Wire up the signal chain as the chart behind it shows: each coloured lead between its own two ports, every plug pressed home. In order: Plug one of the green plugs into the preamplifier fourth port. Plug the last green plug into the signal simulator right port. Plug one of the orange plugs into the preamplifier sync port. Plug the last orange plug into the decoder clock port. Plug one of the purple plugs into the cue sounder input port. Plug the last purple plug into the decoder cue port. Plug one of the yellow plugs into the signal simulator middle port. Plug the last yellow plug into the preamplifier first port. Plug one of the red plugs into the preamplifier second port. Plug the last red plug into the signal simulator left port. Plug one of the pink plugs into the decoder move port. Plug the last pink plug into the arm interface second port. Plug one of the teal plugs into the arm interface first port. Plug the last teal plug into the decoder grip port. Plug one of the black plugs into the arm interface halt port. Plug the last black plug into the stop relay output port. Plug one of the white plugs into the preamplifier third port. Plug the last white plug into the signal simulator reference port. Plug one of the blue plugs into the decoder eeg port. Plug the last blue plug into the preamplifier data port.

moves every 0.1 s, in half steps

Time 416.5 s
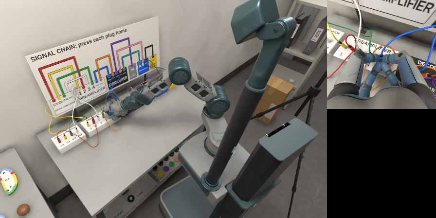C544 R434719468436569533575548546009t500481656i516500655m500510653r490500652e527623441

R502522500495500493500t500516492i476500486m500484490r516500490
R502518498496500491500t500519490i472500483m500480487r519500487
R502524498494500489500t500521488i469500479m500477484r522500484
R502526498494500489500t500524485i466500475m500474480r526500480
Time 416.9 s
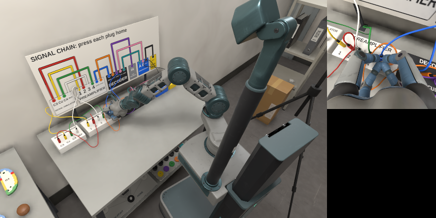C544 R434720468439573532577546544006t500484655i515500655m500509652r491500652e526624442

R504530499495498487500t500526484i463500472m500471477r529500477
R502528498494498489500r528500477
R502526498496500491500
R502524498
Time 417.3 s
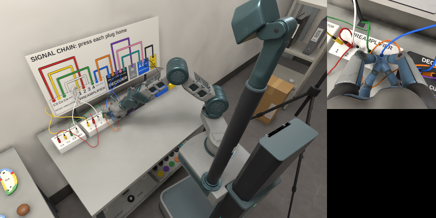C544 R435723468442576530579543544005t500484655i515500655m500509652r492500652e524625442

R502522498497500493500
hold
hold
R502510500498500498500t500523485m500472477
R500500500500500500500t500516491i473500482m500481486r519500487
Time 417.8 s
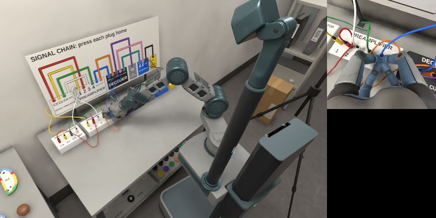C544 R435723468442575530579543544005t500484655i515500655m500509652r492500652e524625442

R500494500t500502499i493500496m500500499r500500499
R500492500t500492503i508500502m500514505r485500505
R502488498t500490503i511500503m500515505r484500505
R509482496t500490503i512500503
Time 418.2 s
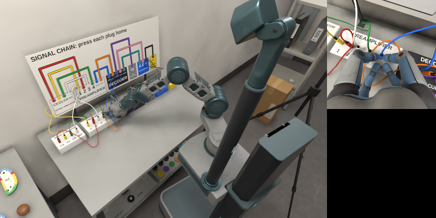C544 R435721467442576530579543544025t500476657i520500656m500520656r480500656e525624442

R525478487i512500503m500508502r491500503
R545472479t500499500i508500502m500503501r496500501
R566460467t500501499i504500500r499500500
R578446459i498500500
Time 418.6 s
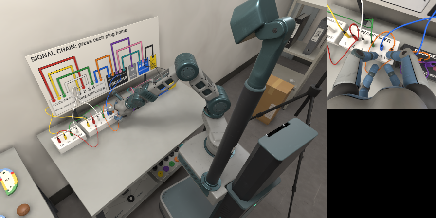C544 R446714462442575530579544544032t500474657i529500658m500525658r475500657e534617440

R582432458t500501500i496500499
R580422457
R578418461
R571418464
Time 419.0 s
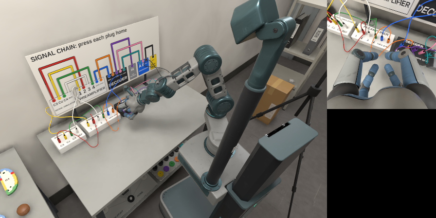C544 R462697453441575530578544544031t500475658i526500657m500525658r475500657e554606437

R559432471
R543448478
R523472486
hold
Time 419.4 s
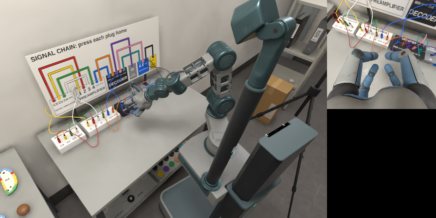C544 R470688449442575530579544544031t500475658i526500657m500525658r475500657e567601438

hold
hold
hold
hold
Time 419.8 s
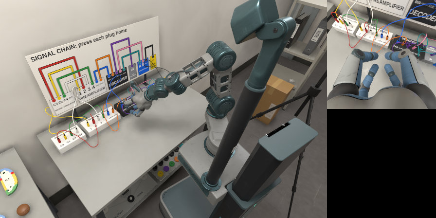C544 R470688449442576530579543544031t500475658i526500657m500525658r475500657e567601438

hold
hold
hold
hold
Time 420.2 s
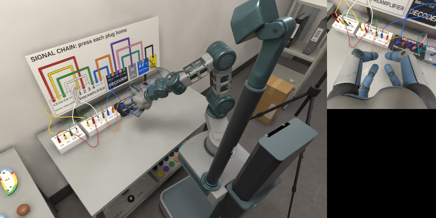C544 R470688449442576530579543544031t500475658i526500657m500525658r475500657e567601438

done
